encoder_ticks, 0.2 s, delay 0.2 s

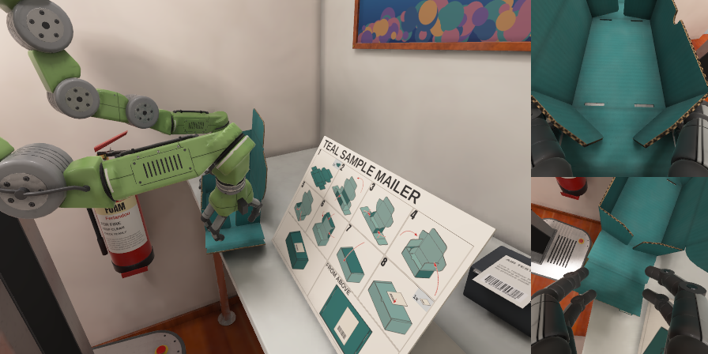R joints -1 -34 79 51 66 -117 22, 441 -76 85, 0 45 -89, 93 33 17, 79, tips 18 -51 146, 18 44 145, -18 42 144, -18 -44 145. L joints 30 7 47 22 81 -128 11, 472 260 18, -6 -68 -73, -100 9 1, 126, tips 19 88 138, 18 -93 135, -18 -86 138, -18 85 140. Torso joints 736. Base. Camera 375 -710 490, 22 88 -42, 96 -27 -7
2032,1663,2948,2633,2798,717,2297,79,18,-51,146,18,44,145,-18,42,144,-18,-44,145,2386,2132,2587,2301,2965,589,2172,126,19,88,138,18,-93,135,-18,-86,138,-18,85,140,736,0,0,2048

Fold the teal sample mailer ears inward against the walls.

2023,1679,2922,2659,2784,683,2131,55,18,-36,137,18,33,132,-18,33,131,-18,-33,132,2388,2124,2587,2307,2965,594,2164,126,18,86,139,18,-90,137,-18,-85,140,-18,83,141,736,0,0,2048
